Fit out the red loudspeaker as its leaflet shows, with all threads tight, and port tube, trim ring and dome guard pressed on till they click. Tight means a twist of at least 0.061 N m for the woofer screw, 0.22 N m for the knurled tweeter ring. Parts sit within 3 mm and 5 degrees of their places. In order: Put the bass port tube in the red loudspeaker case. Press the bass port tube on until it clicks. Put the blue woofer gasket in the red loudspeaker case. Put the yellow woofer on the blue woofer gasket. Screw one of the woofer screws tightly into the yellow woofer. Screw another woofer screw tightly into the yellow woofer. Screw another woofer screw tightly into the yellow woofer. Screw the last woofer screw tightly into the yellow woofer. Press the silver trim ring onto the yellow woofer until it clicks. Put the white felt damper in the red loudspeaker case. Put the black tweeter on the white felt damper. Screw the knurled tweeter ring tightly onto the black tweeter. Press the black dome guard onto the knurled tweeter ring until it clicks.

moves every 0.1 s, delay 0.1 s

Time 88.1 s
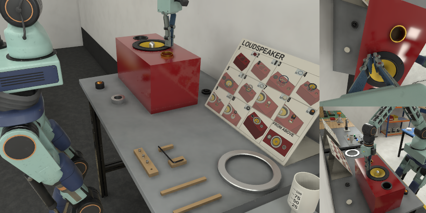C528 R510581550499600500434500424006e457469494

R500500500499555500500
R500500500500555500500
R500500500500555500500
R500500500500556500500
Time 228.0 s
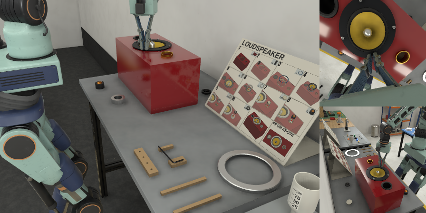C528 R485582538500600499595500470006e421457515

R500500500500535500500
R500500500500533500500
R501500500500520500500
R501500500500507500500
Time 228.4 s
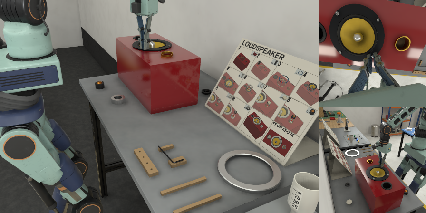C528 R485582538499600499571500430007e419459518

hold
hold
R501500500500500499515
R501500500500500499510
hold
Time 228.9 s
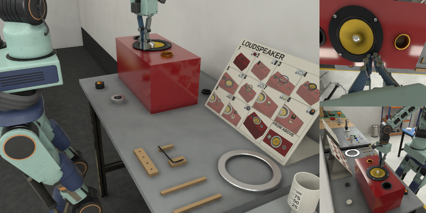C528 R485582538499600499570500428008e418459519

hold
R499496501500499500500
R499488501500498500500
R503481509500493500500
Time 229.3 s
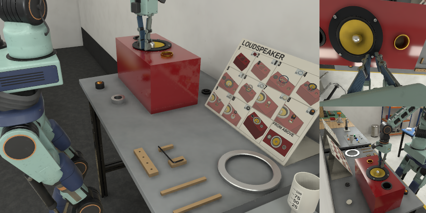C528 R485581538500600499570500428017e418458519

R509478523500486501500
R513483536500481501500
R516492542500479500500
R517499546500479500500
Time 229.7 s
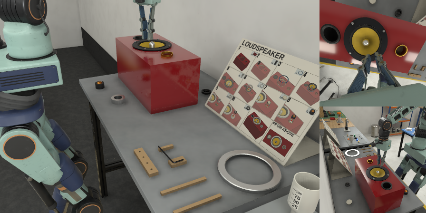C528 R488573547499600500582500443017e418459519

R517503546500479500500
R516507544501479500500
R514510538501482500500
R511512528501486500500
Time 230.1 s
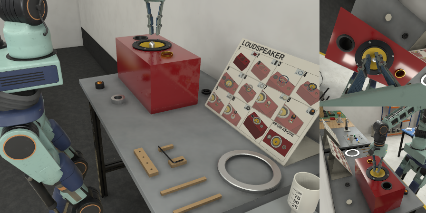C528 R496574566499600499596501471017e426468529

R506512516501491500500
R502509506501496499500
hold
R500501500
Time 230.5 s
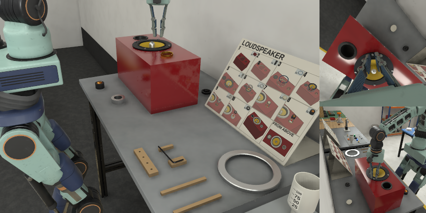C528 R499578575499600499599501485017e430474533

R501500500501500500500
hold
hold
R500502500
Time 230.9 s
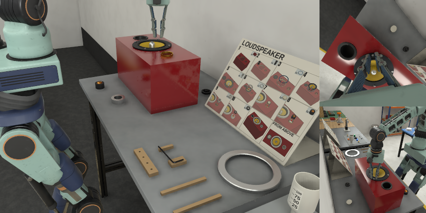C528 R499579575499600500599501486017e430474533

R500506500
R500508500
R500507500
R500504499
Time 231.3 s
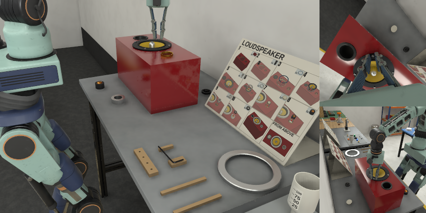C528 R499581575499600500599501486017e431474534

R500502499
hold
R500500500500500500483
hold
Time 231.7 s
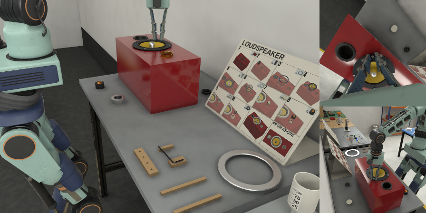C528 R499582575499600500599501486017e431475534

hold
hold
hold
hold
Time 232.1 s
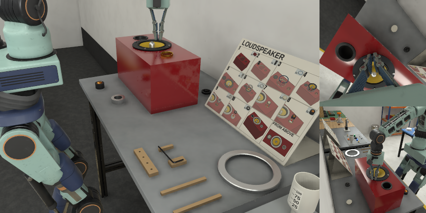C528 R499582575499600500599501486007e431475534

R500500500500514500500
R500500500500529500500
R500500500500534500500
R500500500500532500500
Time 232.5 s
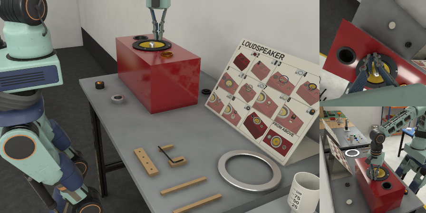C528 R499582575499600500594501465007e430475535

R500500500499521500500
hold
hold
hold
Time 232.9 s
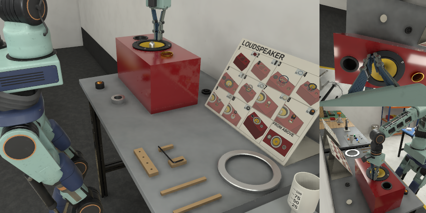C528 R499582575499600499578501438007e428477537

R500500500500500500515
R500500500500500500510
hold
hold
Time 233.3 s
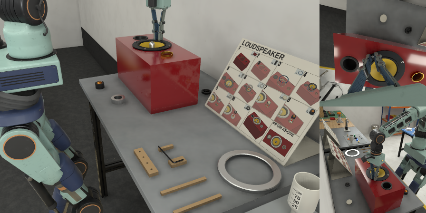C528 R499582575499600499578501438017e428477537

R500497500500499500500
R500489500500497500500
R502483497500489500500
R504480491500477500500
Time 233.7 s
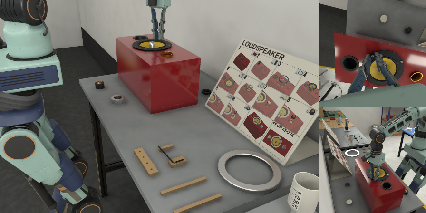C528 R499580575499600499580501439017e428476536

R508483483501469500500
R511488477500465500500
R512494473500463500500
R512499473500463500500
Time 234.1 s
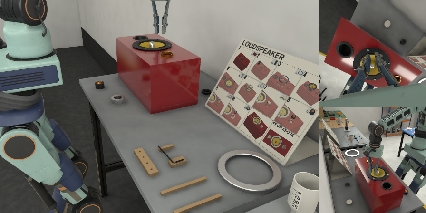C528 R502573568499600500598501478017e430470529

R513502472500463500500e511494485
R513505472500463500500
R512508475499465500500
R509510480499469500500
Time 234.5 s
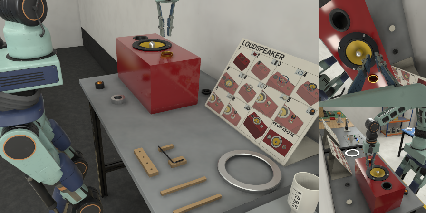C528 R507573556499600500594500533017e435467522

R506511486500477500500
R503510492500486501500
R502507497500493500500
R500504500
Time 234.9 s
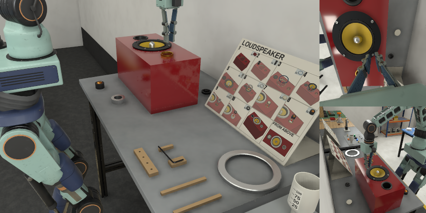C528 R510578549499600500577501564017e439467518

hold
hold
hold
R500503501
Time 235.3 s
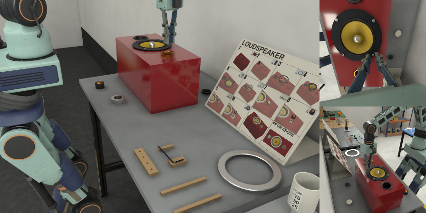C528 R510579549499600500576501565017e440467518

R500506501
R501507501
R501507500
R500504500
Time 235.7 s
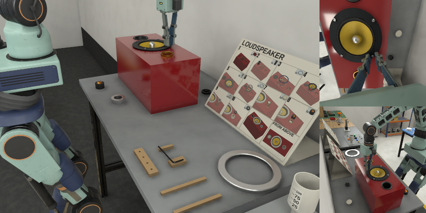C528 R510581550499600500576501565017e440468519

hold
R500500500500499500491
R500500500500499500483
hold
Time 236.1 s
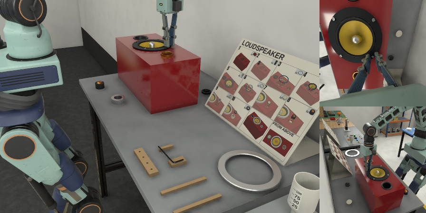C528 R510582550499600500575501566013e441469519

hold
hold
hold
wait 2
R500500500500515500500
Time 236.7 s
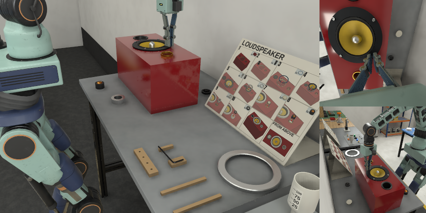C528 R510582550499600500575501566006e441469519

R500500500500529500500
R500500500500534500500
R500500500500533500500
R500500500500521500500
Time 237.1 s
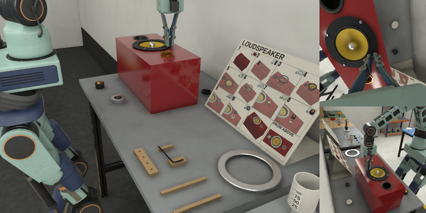C528 R510582550499600500595501531007e439469522

hold
R500500500500501500500
hold
R500500500500500500514
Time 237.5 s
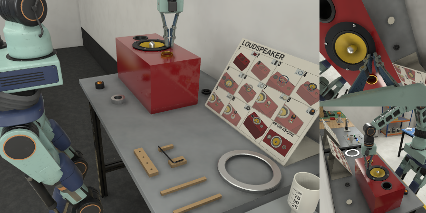C528 R510582550499600500598501519007e439470523

R500500500500500500510
hold
hold
R500499500
R500491499
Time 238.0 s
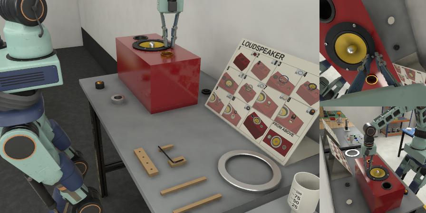C528 R510582550499600500598501519017e439470523

R501482495500500500525
R505479478500499500500
R510482461500498500500
R512491450
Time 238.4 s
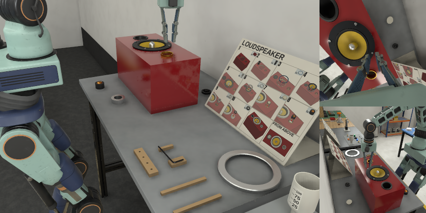C528 R511576546499600500598501520025e437467520

R513498448499498500500
R513503446499498500500
R513505446500498500500
R513507446500498500500
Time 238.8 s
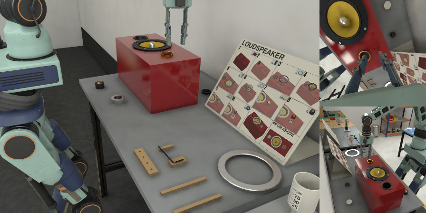C528 R517574524499600500597501523042e440463511

R513508447499498500500
R513509448499498500500
R513511447499498500500
R513512447500498500500
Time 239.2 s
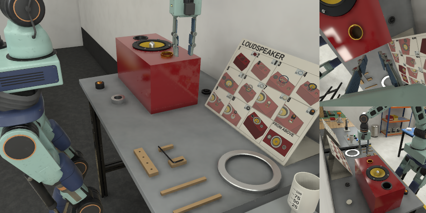C528 R522577501499600500597501526042e446464503

R513513448500498500500
R513513447499498500500
R512514448499498500500
R512515449499498500500e521514482
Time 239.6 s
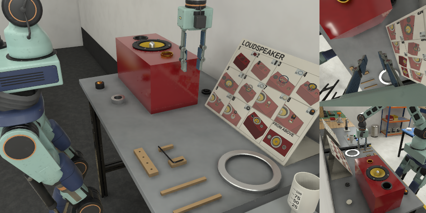C528 R528583478499600500596501529042e455467495

R513516448499498499500e521516480
R513517448500498499500e521517477
R512517449500498500500
R511518450499498500500
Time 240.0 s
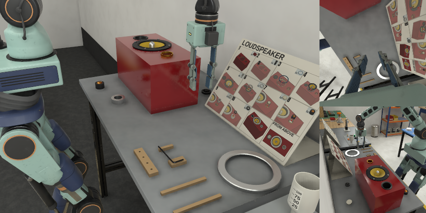C528 R533589456499600500595501532042e465474485

R512520451499498499500
R512521452500497499500
R512523451
R511525452500498500500
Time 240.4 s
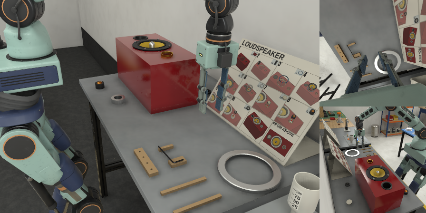C528 R539598434499600500594501535042e474484473

R511527454499498499500
R511530456499498499500
R510533459499498499500
R509536467500498499500
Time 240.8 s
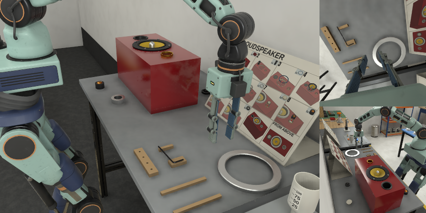C528 R543610414498600500593502538042e480499458

R506535477500498499500
R504528488
R502520496
R501510500
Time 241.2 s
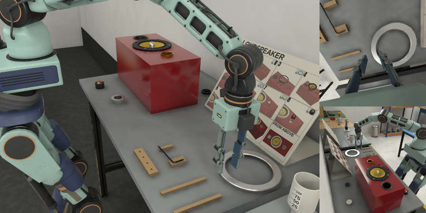C528 R546624403498600500592502540042e483515449

hold
hold
hold
R502505503
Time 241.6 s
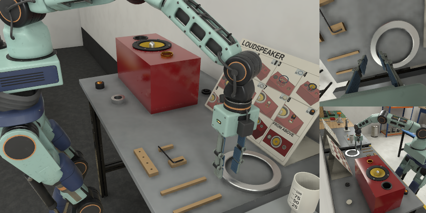C528 R546627403499600500592501540042e483516448

R503510505501500499500
R502510504
R500506500
R500504500
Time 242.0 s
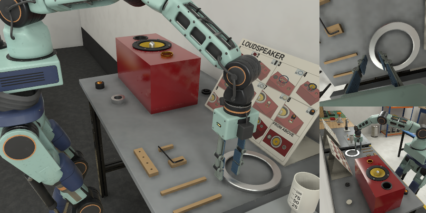C528 R547630405500600501592500540042e484518448

R500505500
hold
hold
R500500500500500500460
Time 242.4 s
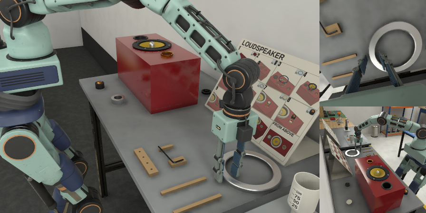C528 R547631405500600501592500540042e484519448

R500500500500500500460
R500500500500500500460
R500500500500500500465
hold
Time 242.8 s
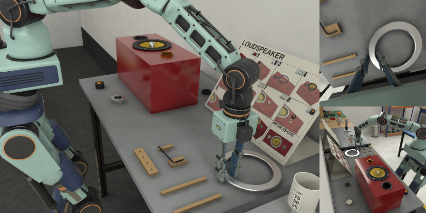C528 R547631405500600501592500540023e484519448

hold
hold
hold
R500490500
R499479501
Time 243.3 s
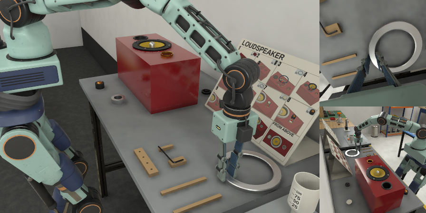C528 R547631405500600501592500540022e484519448

R498465505
R495457510
R491453518
R487456525
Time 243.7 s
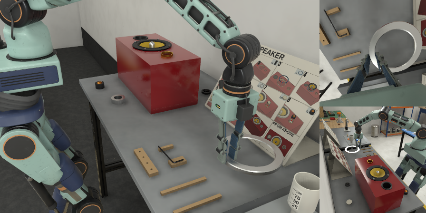C528 R545615407500600501592499540022e482507451

R484459532
R482463536
R481468538
R480471541
